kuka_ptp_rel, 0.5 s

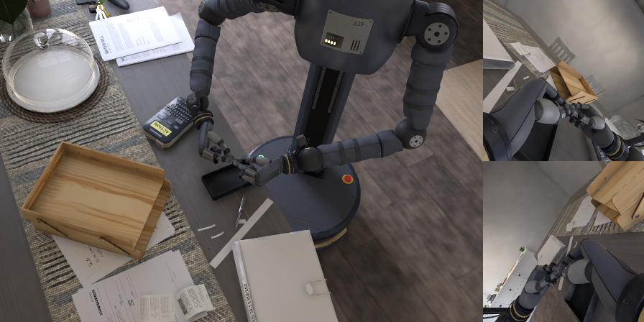R joints -32 38 -1 103 -31 27 151, 388 -240 117, 32 94 -10, 94 -33 -13, 0, tips 15 43 124, 16 54 125, 6 45 65, -10 42 58, -22 41 53. L joints 19 11 -70 83 60 5 49, 396 -211 116, -15 -98 -11, -99 15 0, 0, tips 15 -40 125, 16 -52 126, 7 -43 74, -10 -40 66, -21 -39 59. Torso joints 758. Camera 1285 -43 1433, -56 -10 -82, -26 96 7

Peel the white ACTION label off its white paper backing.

L: GRIP(0.5)
L: SET_thumb({thumb_x 0.8, thumb_y -5.0, thumb_z -1.3})
L: SET_index({index_x 0.9, index_y 4.8, index_z -2.1})
L: SET_middle({middle_x 0.0, middle_y 0.0, middle_z -4.8})
L: SET_ring({ring_x 0.1, ring_y 0.0, ring_z -5.3})
L: SET_little({little_x 1.1, little_y -1.0, little_z -4.5})
